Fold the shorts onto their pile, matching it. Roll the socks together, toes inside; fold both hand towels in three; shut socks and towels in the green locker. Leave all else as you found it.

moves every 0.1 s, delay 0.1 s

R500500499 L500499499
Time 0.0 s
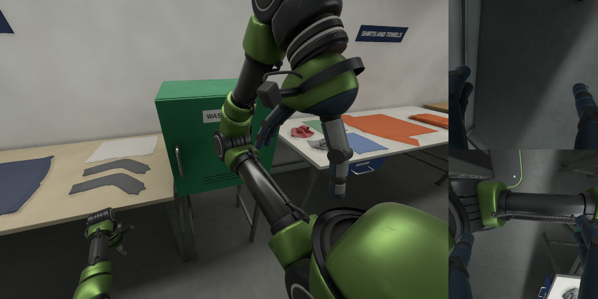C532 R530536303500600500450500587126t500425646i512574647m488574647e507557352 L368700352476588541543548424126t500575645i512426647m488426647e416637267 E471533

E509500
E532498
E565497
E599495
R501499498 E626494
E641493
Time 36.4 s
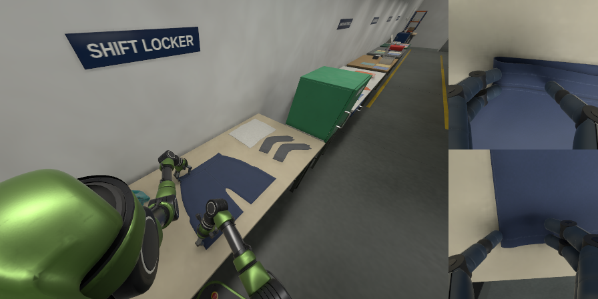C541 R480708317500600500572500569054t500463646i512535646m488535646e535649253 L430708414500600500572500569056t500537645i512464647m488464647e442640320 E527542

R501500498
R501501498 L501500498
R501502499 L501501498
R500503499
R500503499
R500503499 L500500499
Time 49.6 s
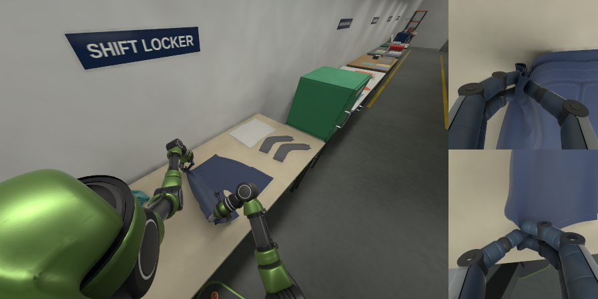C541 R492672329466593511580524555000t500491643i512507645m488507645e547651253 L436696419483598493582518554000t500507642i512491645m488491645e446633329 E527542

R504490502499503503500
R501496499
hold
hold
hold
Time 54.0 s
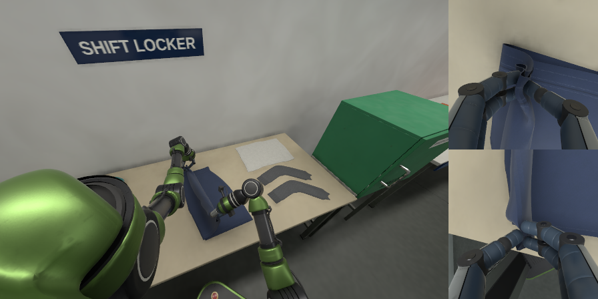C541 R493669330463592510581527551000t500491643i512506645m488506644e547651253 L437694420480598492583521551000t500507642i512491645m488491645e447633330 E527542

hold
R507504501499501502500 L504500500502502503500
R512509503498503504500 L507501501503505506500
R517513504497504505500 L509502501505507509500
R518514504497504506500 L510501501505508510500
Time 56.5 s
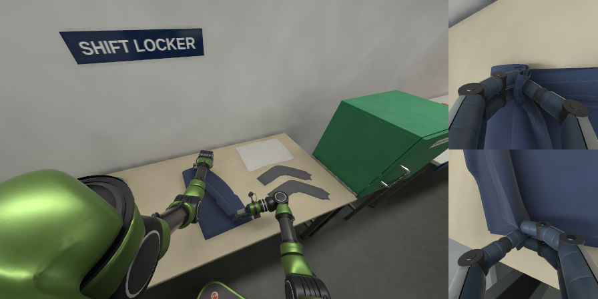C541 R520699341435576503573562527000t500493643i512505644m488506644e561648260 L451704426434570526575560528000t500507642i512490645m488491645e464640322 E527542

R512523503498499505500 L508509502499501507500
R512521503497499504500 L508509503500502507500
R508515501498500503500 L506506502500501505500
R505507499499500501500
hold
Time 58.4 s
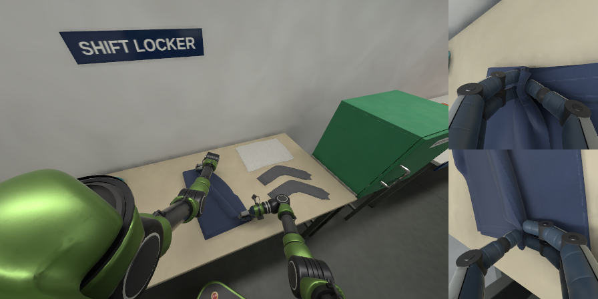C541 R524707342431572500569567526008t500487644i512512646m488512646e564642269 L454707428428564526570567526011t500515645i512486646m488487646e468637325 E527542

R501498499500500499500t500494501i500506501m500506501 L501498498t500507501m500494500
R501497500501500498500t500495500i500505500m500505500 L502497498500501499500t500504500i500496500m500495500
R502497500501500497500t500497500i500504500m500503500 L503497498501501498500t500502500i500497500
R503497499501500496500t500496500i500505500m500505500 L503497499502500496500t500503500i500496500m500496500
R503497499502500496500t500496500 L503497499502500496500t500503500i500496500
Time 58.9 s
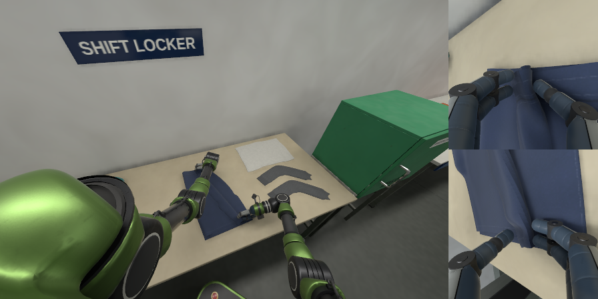C541 R525706343433574500571565527025t500478646i512521647m488521647e563643268 L455707427430566527571565526026t500522646i512479647m488479647e467638324 E527542

R503497499502500496500t500495500i500505500m500505500 L503495500502500496500t500504500i500496500m500496500
R503496500502500496500 L504495500501500496500
R504494500502500496500t500496500i500505500m500505500 L504494499501500496500t500504500i500495500m500495500
R504492500502500495500t500497500 L505492498502500495500i500497500m500497500
R505487500503500493500t500496500i500504500m500504500 L505487497502500492500t500504500i500496500m500496500
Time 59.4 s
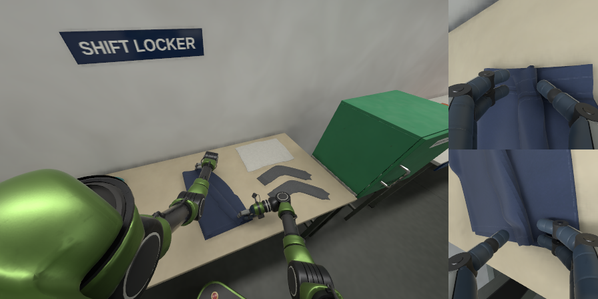C541 R526705343437578502575560528038t500472646i512527647m488527647e563645265 L457705428434569529575560528037t500528646i512473647m488473647e466639323 E527542

R505482500504500489500t500496500i500503500m500503500 L506481496503499489500
R505477500506500487500i500503500m500503500 L507476496503499486500t500503500i500497500m500497500
R505474500507500486500t500497500i500503500m500503500 L508474494503499485500t500503500i500497500m500497500
R506473501507501486500 L508472494503499484500t500503500i500497500m500497500
R506472501506501486500t500497500i500503500m500503500 L509472494503499484500t500503500i500497500m500497500
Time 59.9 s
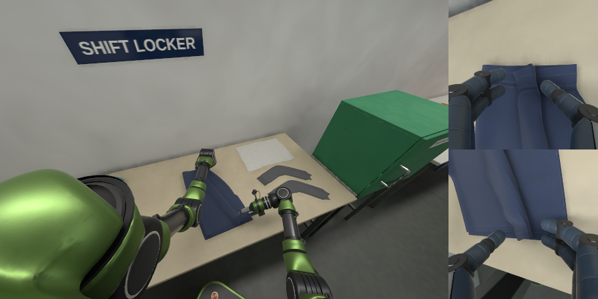C541 R529696344452587509584543532047t500467646i512532647m488531647e561648259 L460696427448579531585544531046t500532646i512469647m488469647e464643317 E527542

R506473501506501486500 L508472494503498484500t500503500i500497500m500497500
R506472501506500486500t500497500i500503500m500503500 L509472494502499485500t500503500i500497500m500497500
R506473501507500486500m500503500 L508472494502499485500i500497500m500497500
R505474500506500487500m500502500 L508473494503499485500
R504481499504500490500 L506481495502499489500
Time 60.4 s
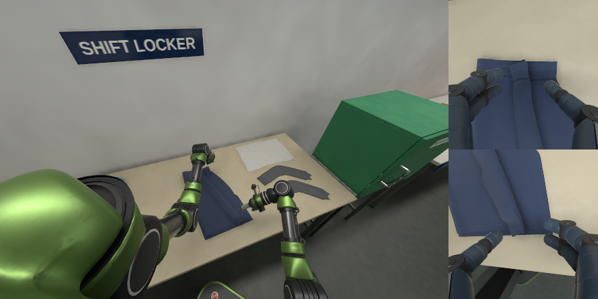C541 R531686345471594518591522535054t500464646i512535647m488535647e559650256 L464685425466588534591522534053t500536646i512465647m488465647e461645314 E527542

R502489499502500495500
hold
hold
hold
hold
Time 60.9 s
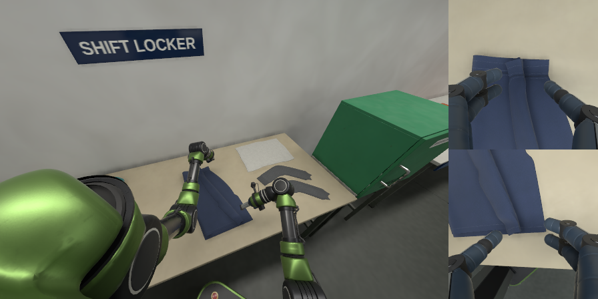C541 R532683346475595519592517535054t500464646i512535647m488535647e558650256 L465683424470589534592517534054t500536646i512465647m488465647e460646314 E527542

R488506502501501496500 L500505492497497495500
R476513505502502492500 L501512484494494489500
R466519508503503489500 L500518479491491485500
R463520509503503488500 L500520477491491483500
R462521510503503487500 L500519477490490483500
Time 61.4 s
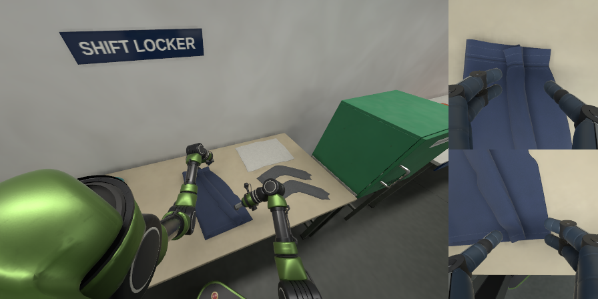C541 R523688348485596522594507533054t500464646i512535647m488535647e553650256 L465688419481595525591507541054t500536646i512465647m488465647e458647312 E527542

R463521510503503487500 L501520476490491483500
R463521509503503487500 L501520477490490483500
R464520509503503488500 L501520477491491483500
R466519508503503488500 L500520478491490483500
R469519507503503489500 L500520480491491484500
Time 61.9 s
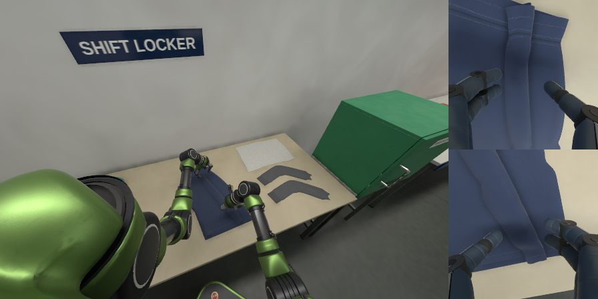C541 R508698353505597525595488529054t500464646i512535647m488535647e545647260 L466697409503599510584492553054t500536646i512465647m488465647e455649308 E527542

R477517505502502492500 L500518485493494488500
R484517503 L501517489
R493515501 L501515494499499498500
R497515499 L501515496
R500514499 L501514498
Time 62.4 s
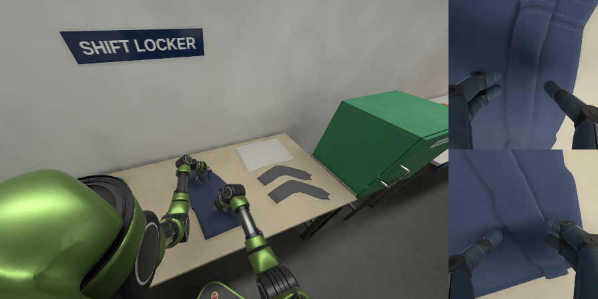C541 R502705355512596527594481527054t500464646i512535647m488535647e540645262 L466705405513599505580487558054t500536646i512465647m488465647e454650306 E527542

R500513499 L500513498
R500509499 L500509499
hold
hold
hold
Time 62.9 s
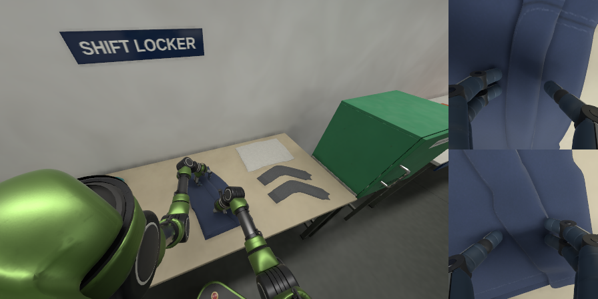C541 R502709355512596527594481527054t500464646i512535647m488535647e540645263 L466709405513599505580487558054t500536646i512465647m488465647e454650306 E527542

hold
R504499501 L504499500
R506499503 L506499503
R509499505 L509499505
R509499506 L509498506
R510499506 L510498506
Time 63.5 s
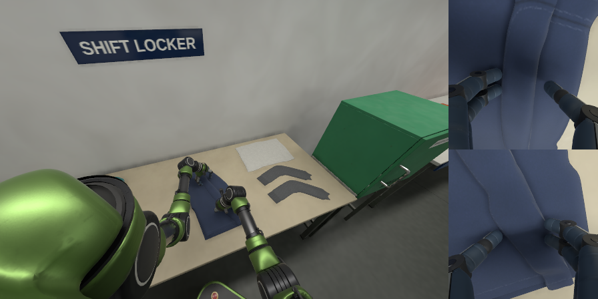C541 R504709356512596527594481527054t500464646i512535647m488535647e541645264 L469709407513599505580487558054t500536646i512465647m488465647e454649307 E527542

R509499506 L510498506
R510499505 L510499505
R509499505 L509499505
R510499505 L509499505
R509499506 L509498506
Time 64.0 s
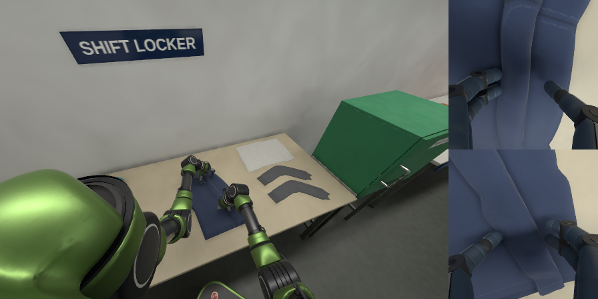C541 R508709359512596527594481527054t500464646i512535647m488535647e542643266 L472709409513599505580487558054t500536646i512465647m488465647e455648310 E527542

R509499506 L509498506
R509498506 L510499505
R510499505 L509499505
R510499505 L509499505
R510499505 L509498505
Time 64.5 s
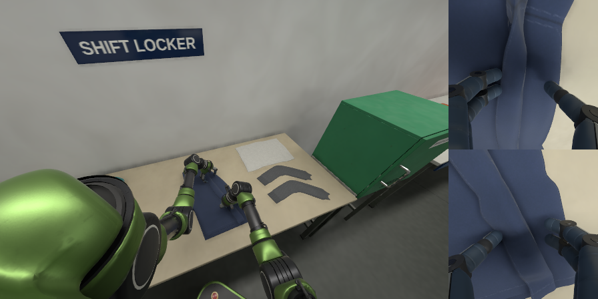C541 R512709362512596527594481527054t500464646i512535647m488535647e543642268 L476709412513599505580487558054t500536646i512465647m488465647e456646313 E527542

R509499505 L509499505
L507498503
R504499501 L504499501
R501498500
hold
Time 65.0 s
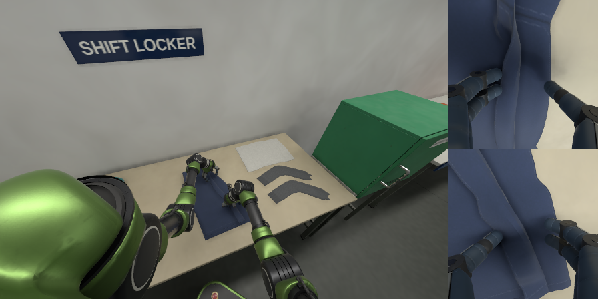C541 R514709363512596527594481527054t500464646i512535647m488535647e544641269 L478709414513599505580487558054t500536646i512465647m488465647e457645315 E527542

hold
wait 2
R504499501 L503499501
R507499504 L506499503
R510499506 L509498505500501500500
R511500507 L510498506
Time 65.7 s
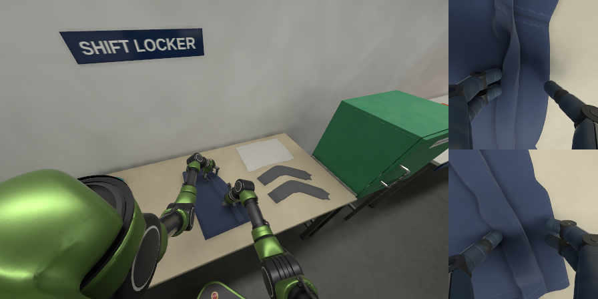C541 R515708365512596527594481527054t500464646i512535647m488535647e544641271 L479709415513599505580487558054t500536646i512465647m488465647e458644316 E527542

R511500506 L510499506
R511499507 L510499506
R511499507 L510499506
R511499507 L509498506
R511499506 L509499505
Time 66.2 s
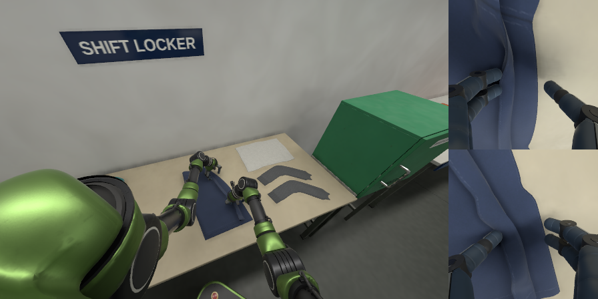C541 R519708368512596527595481527054t500464646i512535647m488535647e545638274 L483709418513599505581487558054t500536646i512465647m488465647e459642320 E527542

R511499506 L509498506
R511499507 L510498506
R511499507 L510498506
R511500507 L510499505
R511499506 L510499506501500499500
